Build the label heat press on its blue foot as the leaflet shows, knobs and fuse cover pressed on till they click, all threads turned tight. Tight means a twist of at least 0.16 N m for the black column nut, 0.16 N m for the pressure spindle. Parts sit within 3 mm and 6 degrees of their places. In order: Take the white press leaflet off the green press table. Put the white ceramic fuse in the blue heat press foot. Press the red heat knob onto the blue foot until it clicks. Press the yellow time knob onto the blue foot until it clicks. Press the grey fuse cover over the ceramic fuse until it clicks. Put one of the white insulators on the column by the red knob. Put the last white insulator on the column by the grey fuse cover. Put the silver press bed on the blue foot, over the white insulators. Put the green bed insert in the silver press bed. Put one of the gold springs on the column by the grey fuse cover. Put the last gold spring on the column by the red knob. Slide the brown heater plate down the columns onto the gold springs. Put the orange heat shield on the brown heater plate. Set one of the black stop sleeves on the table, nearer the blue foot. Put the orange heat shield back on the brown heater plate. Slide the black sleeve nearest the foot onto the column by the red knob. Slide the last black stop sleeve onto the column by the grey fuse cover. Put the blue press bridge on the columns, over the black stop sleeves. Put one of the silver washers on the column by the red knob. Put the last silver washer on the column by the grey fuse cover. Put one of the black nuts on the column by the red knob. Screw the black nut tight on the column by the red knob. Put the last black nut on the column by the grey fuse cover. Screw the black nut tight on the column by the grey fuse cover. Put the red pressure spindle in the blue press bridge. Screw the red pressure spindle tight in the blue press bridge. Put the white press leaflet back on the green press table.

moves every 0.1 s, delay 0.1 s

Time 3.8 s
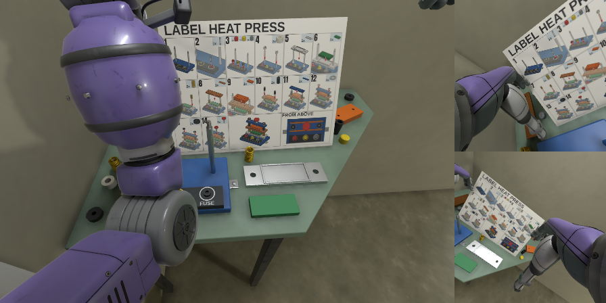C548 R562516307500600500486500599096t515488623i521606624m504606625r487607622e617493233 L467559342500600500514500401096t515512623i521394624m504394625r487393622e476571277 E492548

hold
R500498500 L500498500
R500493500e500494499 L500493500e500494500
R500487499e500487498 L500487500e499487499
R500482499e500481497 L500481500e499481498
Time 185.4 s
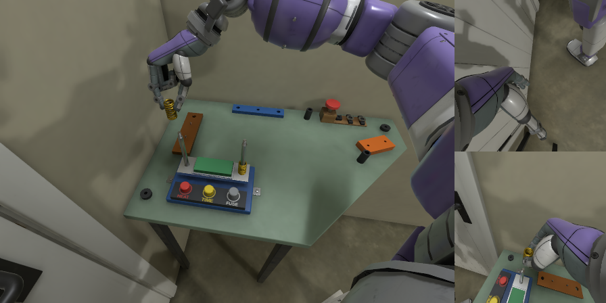C550 R472568334492591458402500519007t516532624i516562625m507545562r490543556e569534326 L451727156522576440551438441096t515512623i521394624m504394625r487393622e464602166 E464550

R505520497500497500500
hold
R500502500
hold
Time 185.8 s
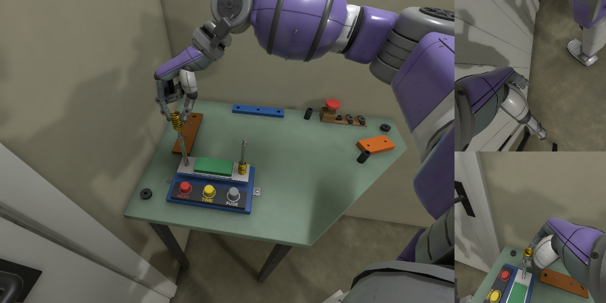C550 R473573333493591458401500516007t516532624i516562625m507545562r490543556e570536326 L451727156522576440551438441096t515512623i521394624m504394625r487393622e464602166 E464550

hold
R500504500
R500507501499500500500
R500510501
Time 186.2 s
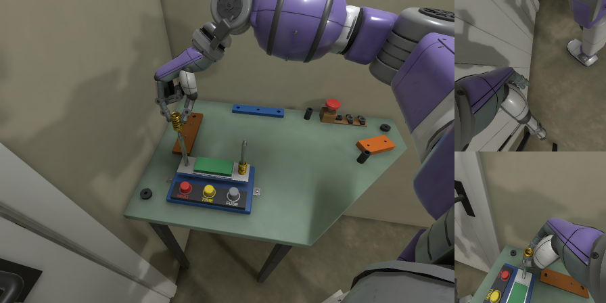C550 R473575333493590458401500516007t516532624i516562625m507545562r490543556e570536326 L451727156522576440551438441096t515512623i521394624m504394625r487393622e464602166 E464550

R499511500
R500512499
R500512499
R500511500
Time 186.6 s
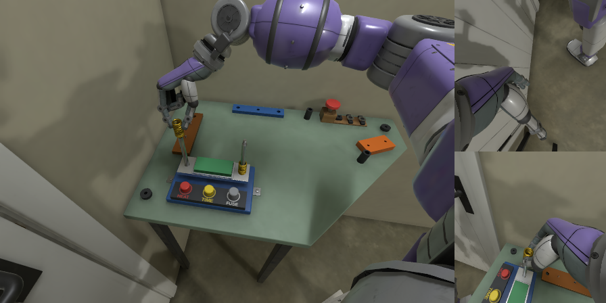C550 R473579333493590457401500516007t516532624i516562625m507545562r490543556e570538326 L451727156522576440551438441096t515512623i521394624m504394625r487393622e464602166 E464550

R500513500
R500521500
R500529500
R500535500
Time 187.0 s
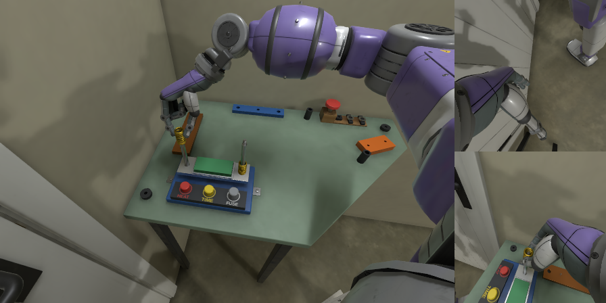C550 R473588333493590457401500516007t516532624i516562625m507545562r490543556e569542325 L451727156522576440551438441096t515512623i521394624m504394625r487393622e464602166 E464550

R500536501e497511499
R500534500e496510499
R501533500e496511499
R501526500
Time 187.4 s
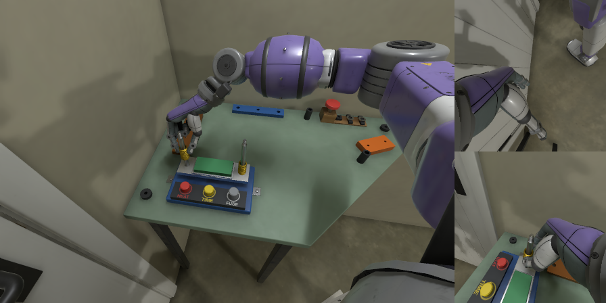C550 R473602334493590457401500516007t516532624i516562625m507545562r490543556e568546325 L450727156522577440551438441096t515512623i521394624m504394625r487393622e464602166 E464550

R500516500
R500506500
hold
hold
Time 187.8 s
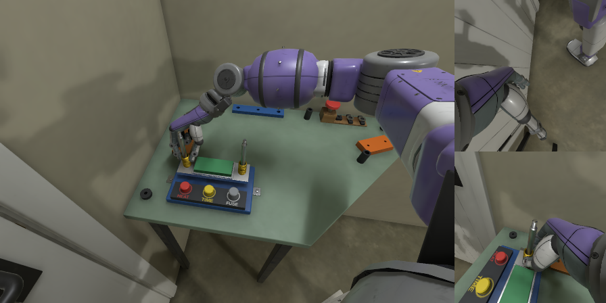C550 R473607333493590457401500516007t516532624i516562625m507545562r490543556e567549324 L451727156522576440551438441096t515512623i521394624m504394625r487393622e464602166 E464550

hold
Rt500509498i501492498
R500500500t500499500i500499500
Ri500501500
Rt500499500i500501500
Rt500499500i500502500
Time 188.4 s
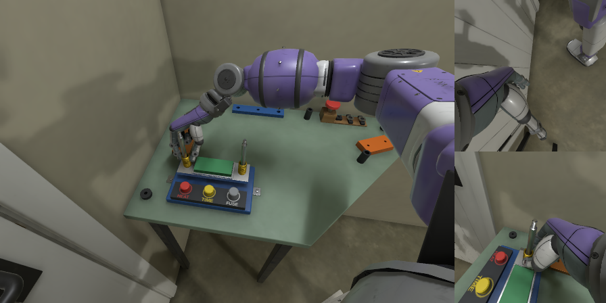C550 R473607334493590458401500517010t515530624i515564625m507545562r490543556e567548324 L451727156522576440551438441096t515512623i521394624m504394625r487393622e464602166 E464550

Rt500498500i500502500
Rt500491500i500509500m500499504r500499504
Rt500486500i500514500m500499506r500499505
Rt500482500i500517500m500500506r500499505
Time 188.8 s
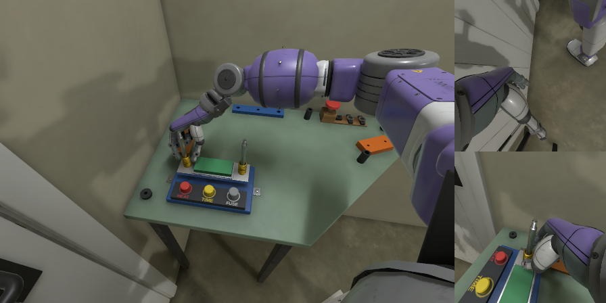C550 R473607334493590457401500517018t515525624i515570625m507544564r490542558e567548324 L451727156522576440551438441096t515512623i521394624m504394625r487393622e464602166 E464550

Rt500482500i500518500m500500506r500499505
Rt500487500m500500505r500499505
Rm500499505
Rt500497500
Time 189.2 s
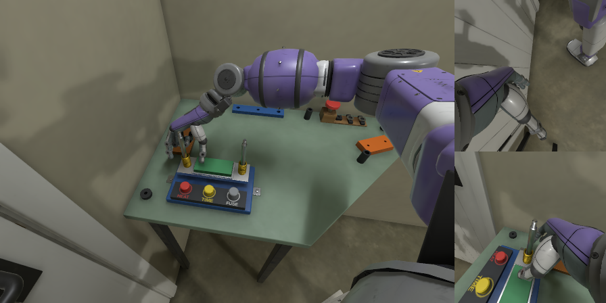C550 R473607334493590457401500517048t515504624i515590626m507544573r490540565e567548324 L451727156522576440551438441096t515512623i521394624m504394625r487393622e464602166 E464550

Rr500500501
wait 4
R500495500
R500485500
R500483500
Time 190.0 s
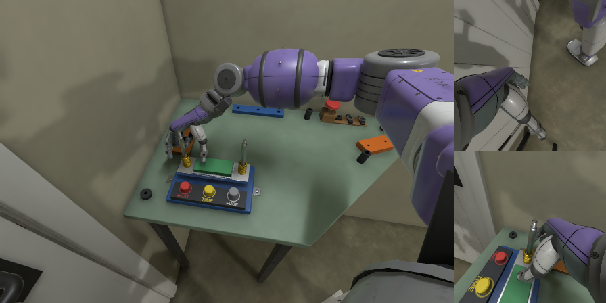C550 R473606334493590457401500517049t515503624i515590626m507543574r490540566e568547324 L451727156522576440551438441096t515512623i521394624m504394625r487393622e464602166 E464550

R500491500
hold
hold
hold
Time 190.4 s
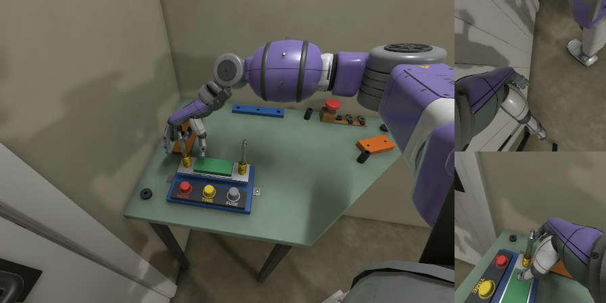C550 R473602334493590458401500517049t515503624i515590626m507543574r490540566e568547325 L451727156522576440551438441096t515512623i521394624m504394625r487393622e464602166 E464550

Rt500498500i501503500m499500504
Rt500494500i503508500m499505522
Rt500489500i506510500m498528544
Rt500487499i506509500m499552544
Ri505508499m500555527
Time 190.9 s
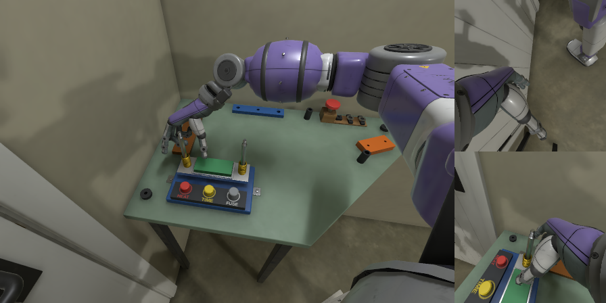C550 R473602334493590457401500516078t515492624i521602625m503569619r490540566e568547325 L451727156522576440551438441096t515512623i521394624m504394625r487393622e464602166 E464550

Rm503534506
Rm502516499
Rm501506499
hold
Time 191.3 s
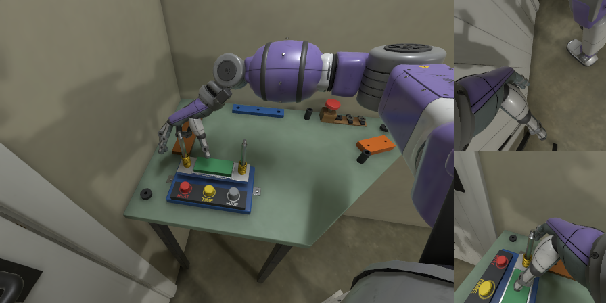C550 R473602334493590457401500516096t515488623i523606624m506604625r490540566e568547325 L451727156522576440551438441096t515512623i521394624m504394625r487393622e464602166 E464550

hold
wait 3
R498495516506500499500t500510501i500490501m500494500
R495491533512499498500t500515501i500485501m500488500
R494496542514499498500t500508501m500488500
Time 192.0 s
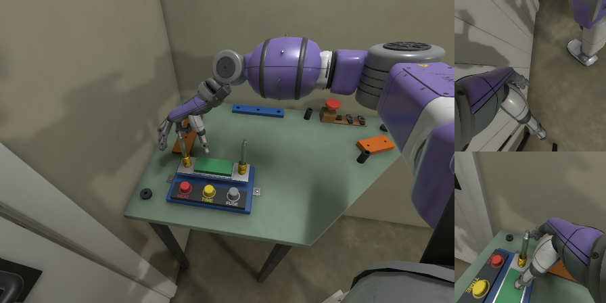C550 R473601338494593463401500516093t515494624i523600625m506603625r490540566e567546325 L451727156522576440551438441096t515512623i521394624m504394625r487393622e464602166 E464550

R493506545514500498500t500506500m500495500
R494515544514500498500t500502500e479501505
R494519542513500498500t500508500i500497500m500498500r500500499
R495522540513500498500t500501500i500499500r500499500
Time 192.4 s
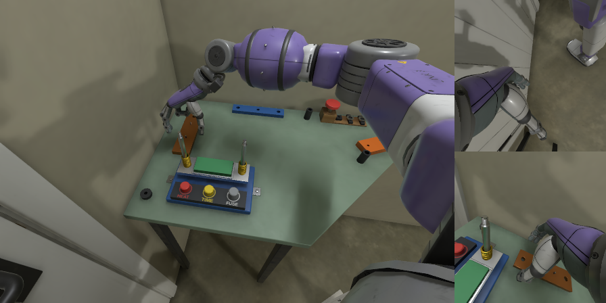C550 R470606360497599484401500515074t515503624i523591625m506594625r490540566e557546328 L450727156522577440551438441096t515512623i521394624m504394625r487393622e464602166 E464550

R496525536512500498500m500497500r500500501
R496523531511500498500m500498500r500500501
R497519523509500499500
R499512512505500499500
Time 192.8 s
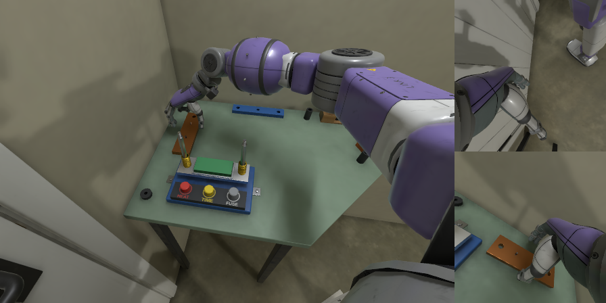C550 R468615373500600498401500515073t515503624i523590625m506591625r490540566e548551328 L451727156522576440551438441096t515512623i521394624m504394625r487393622e464602166 E464550

hold
hold
hold
R498505500
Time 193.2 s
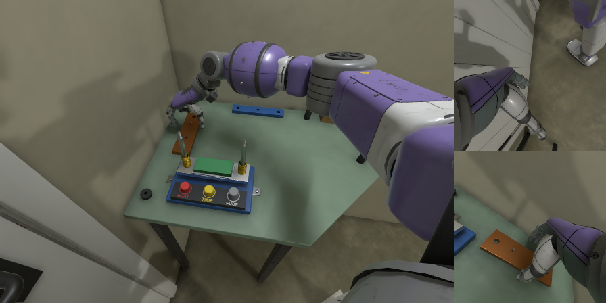C550 R468616374500600500401500515073t515503624i523590625m506591625r490540566e548551328 L451727156522576440551438441096t515512623i521394624m504394625r487393622e464602166 E464550

R498511501
R498513500
R500512500
R500512500
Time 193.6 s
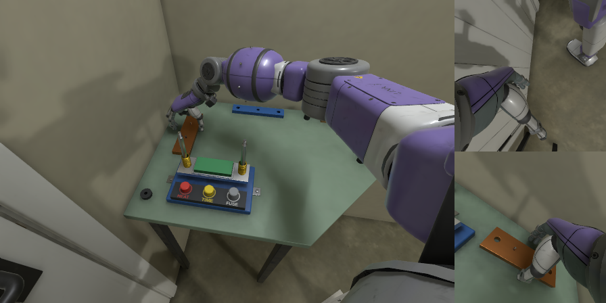C550 R468621375500600500401501515073t515503624i523590625m506591625r490540566e546554327 L451727156522576440551438441096t515512623i521394624m504394625r487393622e464602166 E464550

R500511500
R500507500
hold
hold
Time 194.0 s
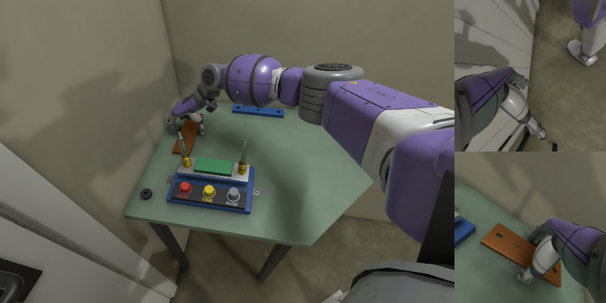C550 R468624375500600500401500515073t515503624i523590625m506591625r490540566e544555327 L451727156522576440551438441096t515512623i521394624m504394625r487393622e464602166 E464550

R500500500t500503500i500496500m500497500
Rt500509500i500490500m500492500
Rt500512500i500487500m500488500
Rt500512500i500494500m500488500
Rt500504500i501500500m500495500
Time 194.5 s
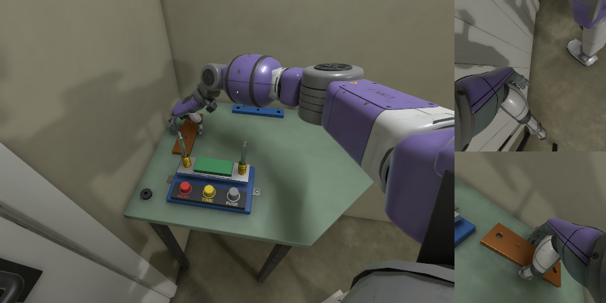C550 R468624375500600500401500515053t515512624i523580625m506580625r490540566e544555327 L451727156522576440551438441096t515512623i521394624m504394625r487393622e464602166 E464550

Rt500505500i500496500r500500499
Rt501520497i499488499m500491498r500500497
Rt502535491i498481497m500483495
Rt503539489i498480496m499481494r500500497
Rt503540488i498477495m499479494r500500497
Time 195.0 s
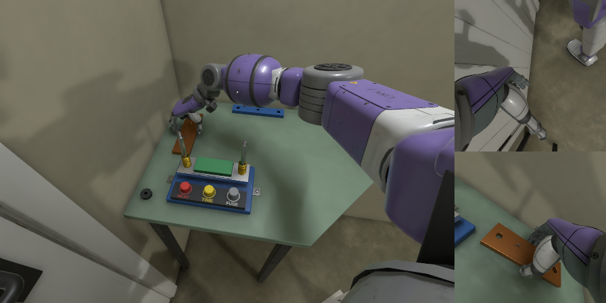C550 R468624375500600500401500515050t515514624i523579625m507580625r490540564e544555327 L451727156522576440551438441096t515512623i521394624m504394625r487393622e464602166 E464550

hold
Rr500500497
Rt503536490i499479496m500481495r500501497
R500498500t502530493i499483497m500484496
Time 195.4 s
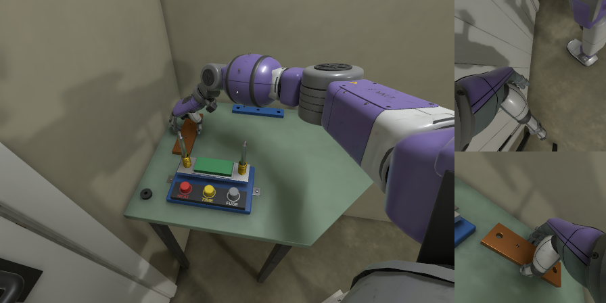C550 R468624375500600500401501515050t515515625i523579625m506579625r490541560e544555327 L451727156522576440551438441096t515512623i521394624m504394625r487393622e464602166 E464550

R500486500500502501500t502526495i499485498m500486497r500501497e508489503
R501470499501505501500t502523495i499486498m499487497
R502455496501511500500t501521496i499487498m499488497r500501498
R503446492500516500500t501520497i499488499m500489498
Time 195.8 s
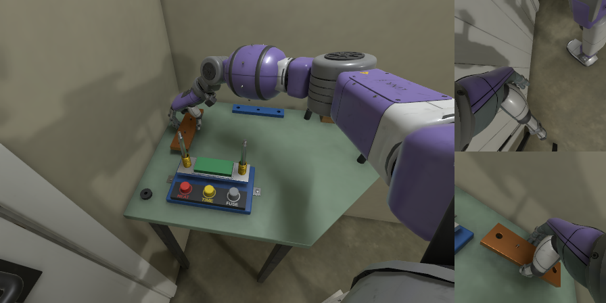C550 R468616374500600501402500521050t515514625i524579625m506579625r490542557e548551328 L451727156522576439551438441096t515512623i521394624m504394625r487393622e464602166 E464550

R505444489499518500500t502525495i499486498m500487497r500501499
R507446487499519501500t503531493i498483497m500485496
R508452485499520500500t503534492m499485496
R508454483499520500500t503535491i498482496m499484495e517477498
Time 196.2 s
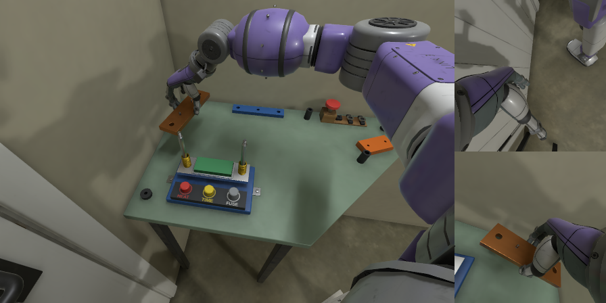C550 R471591369500600500413500549050t515513624i523578625m506579625r490543556e561537328 L451727156522576439551438441096t515512623i521394624m504394625r487393622e464602166 E464550

R509459481499519500500e515480497
R510461479500520500500i499482497e512483497
R511466478500520500500t503533492i499483497m500485496e510486497
R511471478499519500500t503532493i499484497
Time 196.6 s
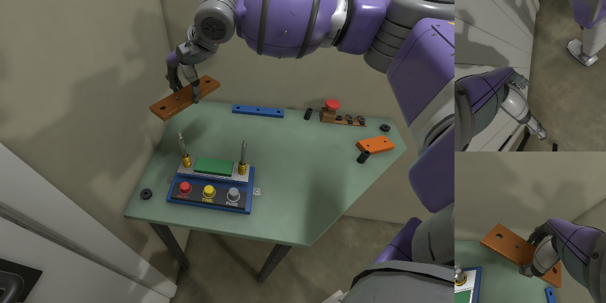C550 R475577361500600501428499569050t515514624i523578625m506578625r490543556e566531327 L450727156522576440551438441096t515512623i521394624m504394625r487393622e464602166 E464550

R512474477499519500500t502529493m500486496
R512478476499519500500t502527495i499486498m500488497
R513484476499519499500t501526495
R512489476499519499500t501525495i499487498m499489497
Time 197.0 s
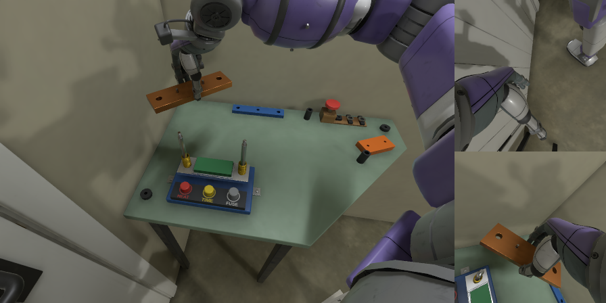C550 R480567352499600501450499587050t516513625i524578625m507579625r490543556e569527326 L450727156522576440551438441096t515512623i521394624m504394625r487393622e464602166 E464550

R512494476499519500500t501524495
R512498476499519500500t502524496
R512504477499520499500t502528495i499485498m500487497e489495503
R511509478499519499500t502532493i498484497m500486496
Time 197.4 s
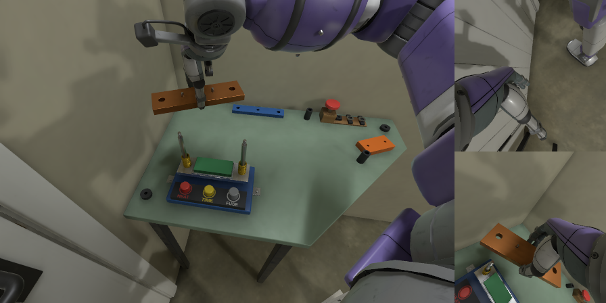C550 R486566340499600501480499598050t516513625i524578625m506579625r490543556e566525327 L451727156522576440551438441096t515512623i521394624m504394625r487393622e464602166 E464550

R510515479499519499500t502533492i498483497m500485496
R509520480499519499500
R508524482499518499500e485507505
R507524486499516499500t502531493e487501504
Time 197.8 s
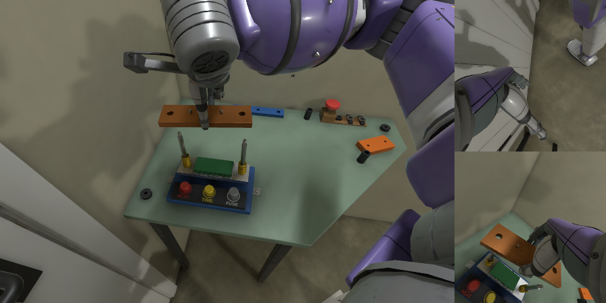C550 R490574332499600501508500600050t516514625i523578626m507579625r490543556e561527329 L451727156522576439551438441096t515512623i521394624m504394625r487393622e464602166 E464550

R504515492499510499500e490498502
R501505497e496499501
Rt502528494i499485498m499487497e499499500
hold
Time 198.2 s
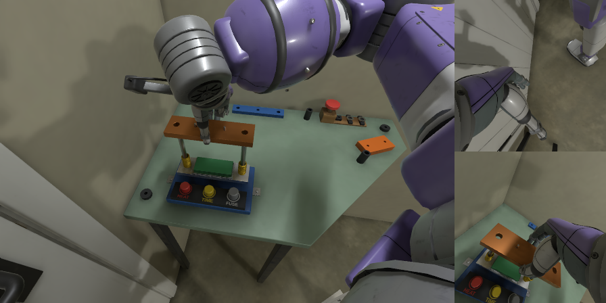C550 R491578330500600500517500599050t516513625i523578626m506579625r490543556e558527329 L451727156522576439551438441096t515512623i521394624m504394625r487393622e464602166 E464550

Rt502526495i499486498m499488497
R501501500t502525495m500488497
R501503500i499487498e501497500
R501507499501500500500e499495500
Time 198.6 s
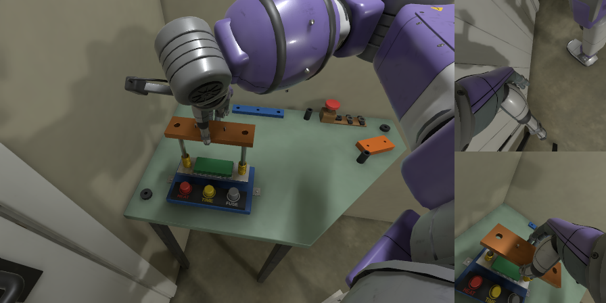C550 R492579330500600500516500599050t516513625i523579626m506579626r490543556e559526329 L451727156522576440551438441096t515512623i521394624m504394625r487393622e464602166 E464550

R500508499t502526495i499486498e498496500
R500510500t502528494i499485497m500487496
R500511501
R500511500
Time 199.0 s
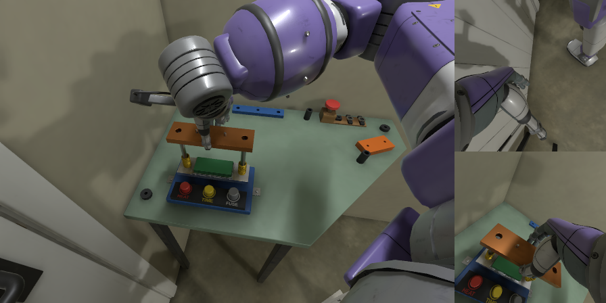C550 R492584330500600501516499599050t516513625i524578626m507579625r490543556e558527329 L451727156522576439551438441096t515512623i521394624m504394625r487393622e464602167 E464550

R500511500
R500517499
R500524499t502529494
R500527500
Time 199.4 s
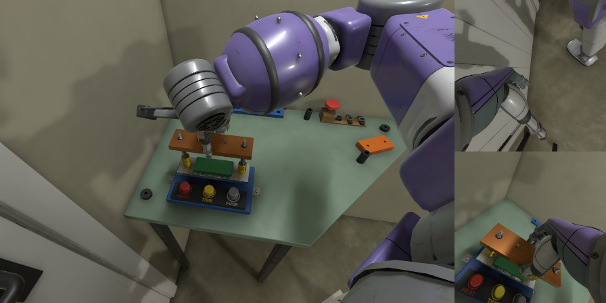C550 R492590330500600501516499599050t516513625i524578625m507579625r490543556e558530329 L451727156522576440551438441096t515512623i521394624m504394625r487393622e464602167 E464550

R500527500i498484497m499486496e498511501
R500521500e496508500
R500512500t502530493e498505500
R500505500e500502500
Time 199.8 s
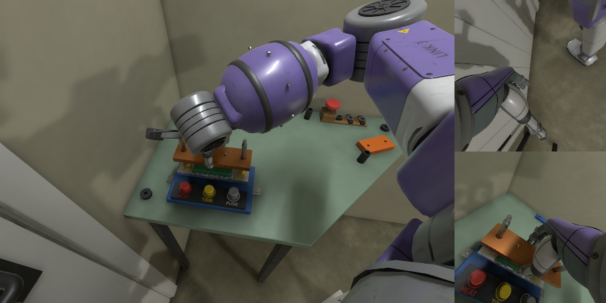C550 R491601330500600501516499599050t516513625i523578625m506579625r490543556e556535330 L451727156522576440551438441096t515512623i521394624m504394625r487393622e464602166 E464550

hold
hold
hold
R500500500t501523496i499488498m500489497
Rt500508499i500496499m500496499
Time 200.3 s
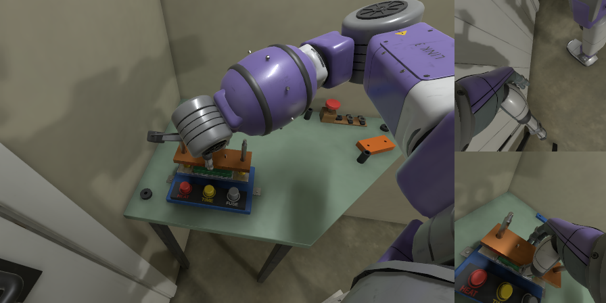C550 R492602330500600501516499599050t516513625i523579625m506579625r490543556e556535330 L451727156522576439551438441096t515512623i521394624m504394625r487393622e464602166 E464550

Rt500499500i500501500m500501500
Rt500499500i500501500m500501500
Rt500499500i500502500m500502500
Rt500498500i500502500m500502500
Rt500495500i500505500m500506500r500499502
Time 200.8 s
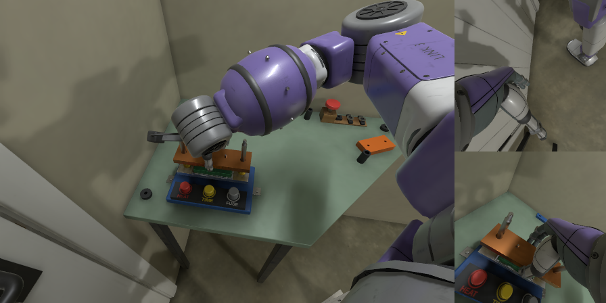C550 R491602330500600501516499599056t516511625i523581625m506581625r490543556e556535330 L451727156522576440551438441096t515512623i521394624m504394625r487393622e464602166 E464550

Rt500491500i500509500m500509500r500499505
Rt500494500i500507500m500507500r500499505
Rr500499506
Rr500499505
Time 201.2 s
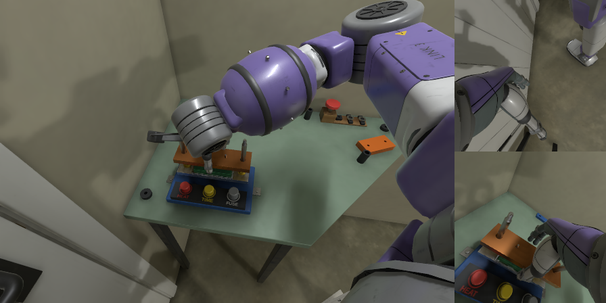C550 R491602330500600501516499599071t515503625i523589625m506589625r490541561e556535330 L451727156522576440551438441096t515512623i521394624m504394625r487393622e464602166 E464550

Rr500499504
Rt500501500
Rr500500501
Rr500500501
hold
R500498500
R501487500
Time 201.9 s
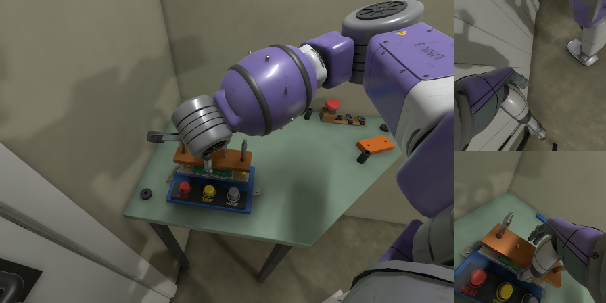C550 R491602330500600501516499599071t516504625i523589625m506590625r490540566e556535330 L451727156522576440551438441096t515512623i521394624m504394625r487393622e464602166 E464550

R503473501500499500500
R508459502500498500500
R513450503500497500500e522474494
R518446504499497500500e529473491
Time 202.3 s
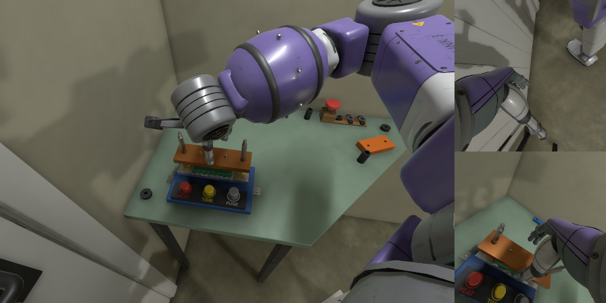C550 R493591331500600501515499599071t516504625i523589625m506590625r490540566e560531329 L451727156522576440551438441096t515512623i521394624m504394625r487393622e464602166 E464550

R522447505499496500500e532477487
R527449506500496499500
R530452507500496499500
R535457508500496500500
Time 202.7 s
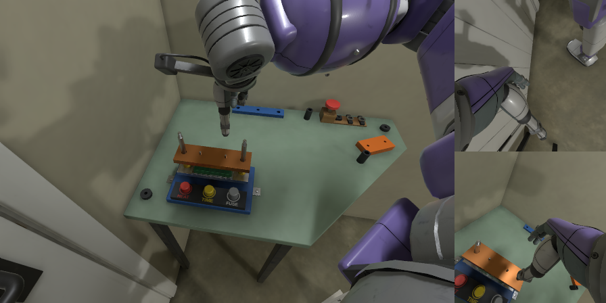C550 R504566333500600501509499600071t515504625i523589625m506590625r490540566e578520322 L451727156522576440551438441096t515512623i521394624m504394625r487393622e464602166 E464550

R540462509500496500500
R545468510500495500500
R548474511500495499500
R551482512500495499500
